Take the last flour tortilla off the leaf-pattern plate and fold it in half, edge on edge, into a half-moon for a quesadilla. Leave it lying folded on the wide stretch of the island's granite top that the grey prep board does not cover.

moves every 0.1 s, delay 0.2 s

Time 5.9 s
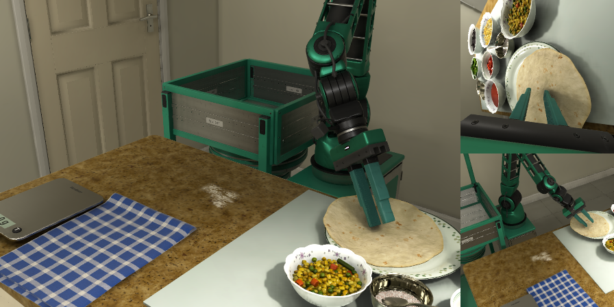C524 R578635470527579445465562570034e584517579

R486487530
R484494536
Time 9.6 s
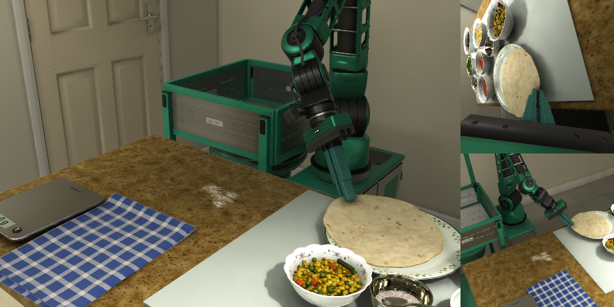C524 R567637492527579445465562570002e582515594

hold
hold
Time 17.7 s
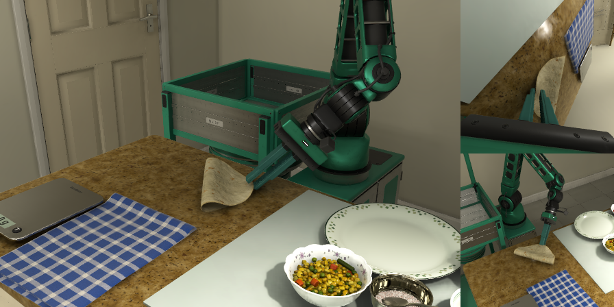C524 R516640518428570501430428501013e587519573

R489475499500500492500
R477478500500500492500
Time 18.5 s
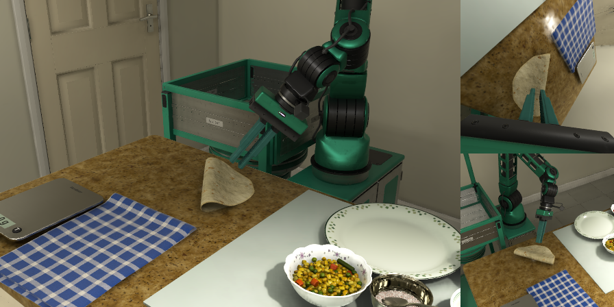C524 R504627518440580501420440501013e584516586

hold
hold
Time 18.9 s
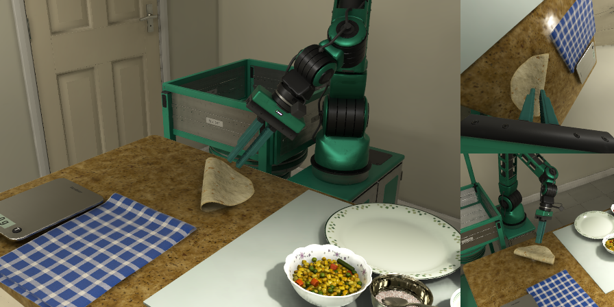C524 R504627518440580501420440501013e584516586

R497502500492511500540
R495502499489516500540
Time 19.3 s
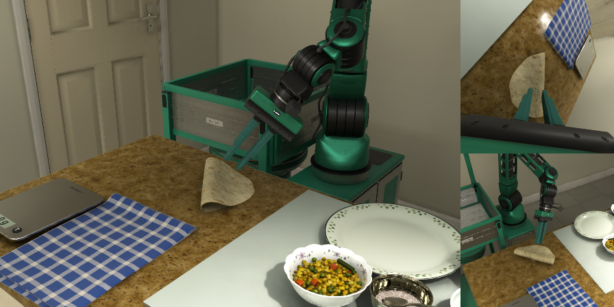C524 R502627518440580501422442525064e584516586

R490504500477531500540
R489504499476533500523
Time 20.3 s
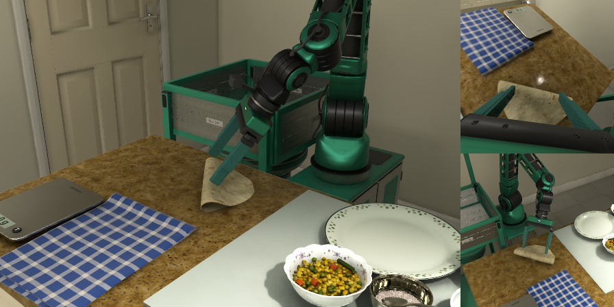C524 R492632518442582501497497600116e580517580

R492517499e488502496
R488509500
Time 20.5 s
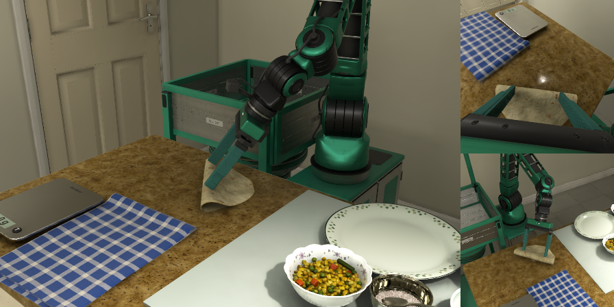C524 R490637518443582501501500600116e579518577

R485503500
R487503499
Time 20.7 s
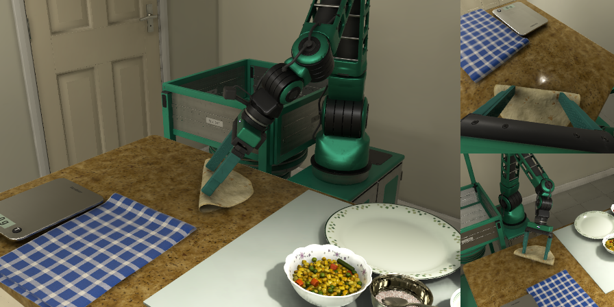C524 R487639518443582501502500600116e577518576

R492506500
R498508499
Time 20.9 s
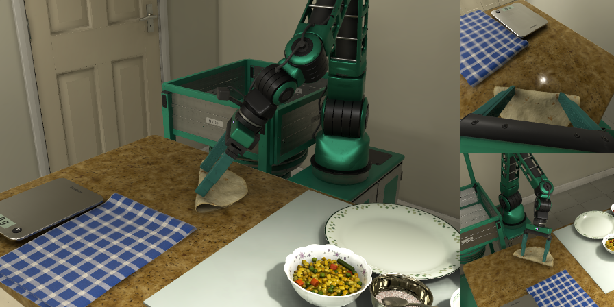C524 R484639518443582501501500600116e576519575

hold
R501503499
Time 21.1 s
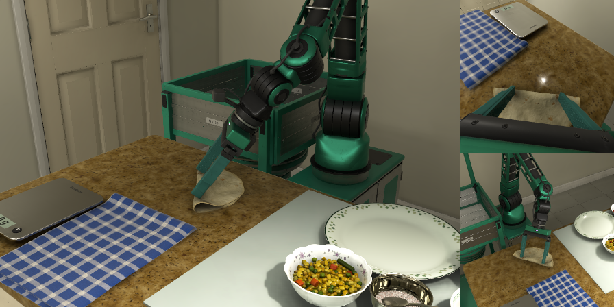C524 R484641518443582501501500600116e575519574

hold
hold
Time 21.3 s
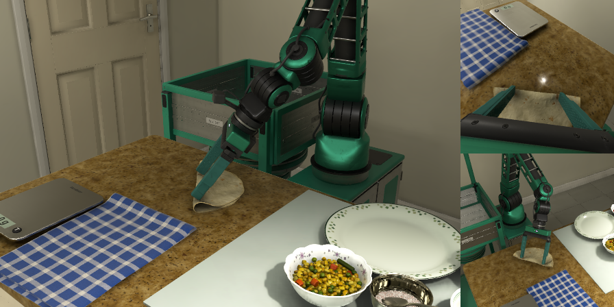C524 R484641518443582500501500600116e575519573

R501494500
R502487500
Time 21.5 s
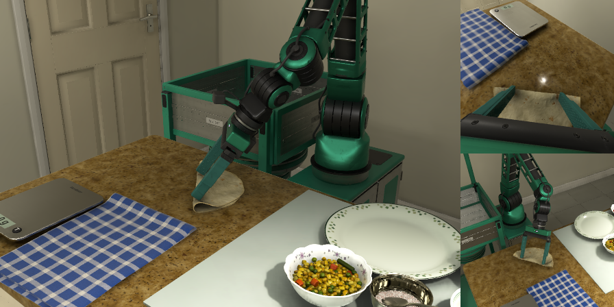C524 R484641518443582500501500600116e575519573

R503479499
R504472498
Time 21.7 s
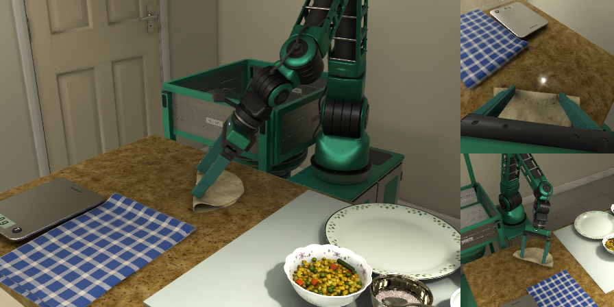C524 R484637518443582500501500600116e576519575

R507463498
R510456499
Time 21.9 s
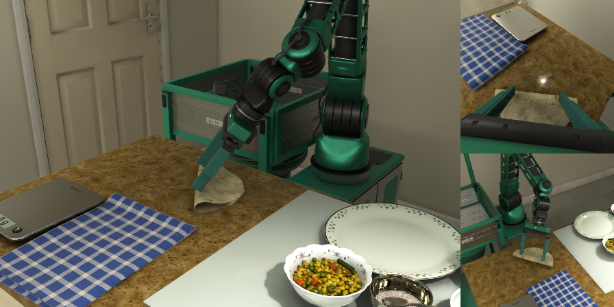C524 R485632518443582500501500600116e578518579

R512454499
R512457499
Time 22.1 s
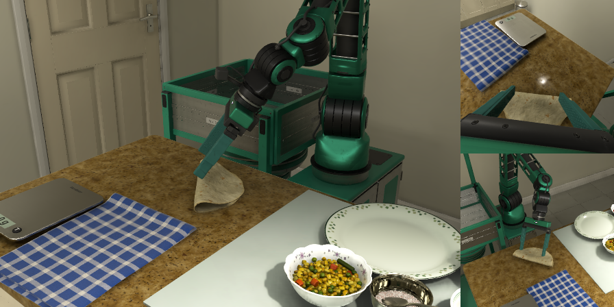C524 R486622518443582500501500600116e580516584

R509468498
R506482498
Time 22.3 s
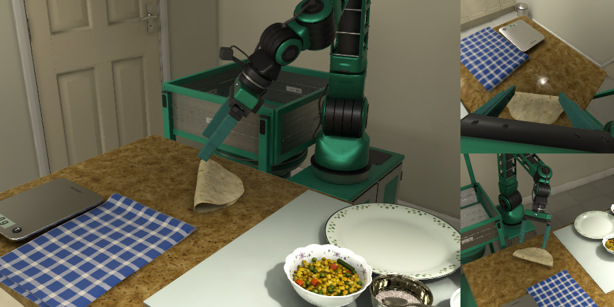C524 R489611518443582500501501600116e582516589

R503492499
hold
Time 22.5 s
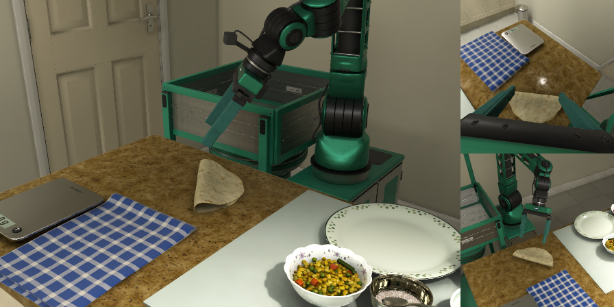C524 R490607518443582500501500600116e583515591

hold
hold
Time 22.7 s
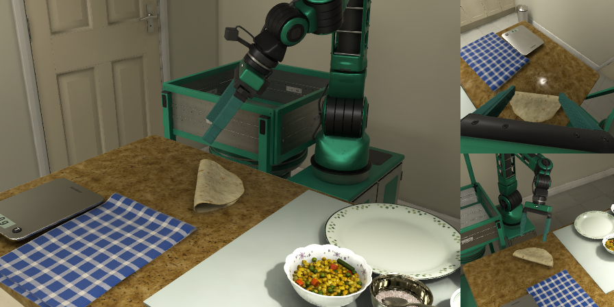C524 R490607518443582500501500600116e583515591

hold
hold
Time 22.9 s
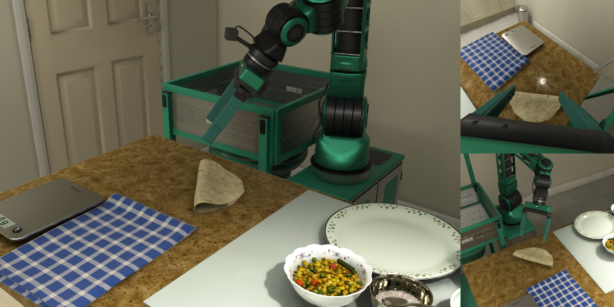C524 R490607518443582500501500600116e583515591

hold
hold
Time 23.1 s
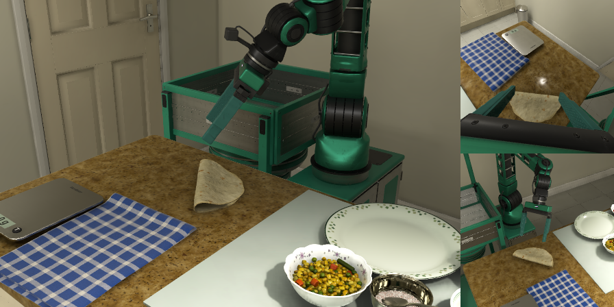C524 R490607518443582501501500600116e583515591

hold
hold
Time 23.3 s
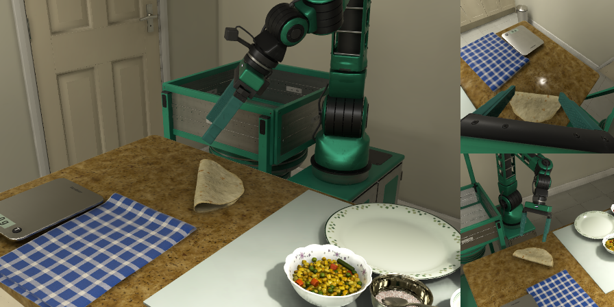C524 R490607518443582501501500600116e583515591

hold
hold
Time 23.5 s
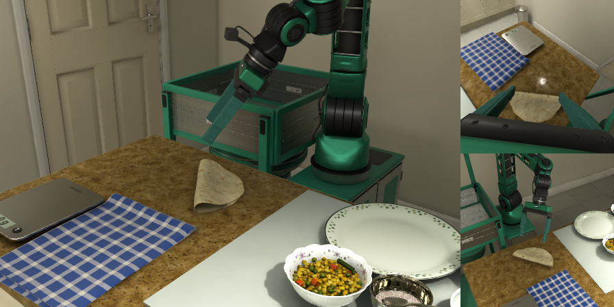C524 R490607518443582501501500600116e583515591

done
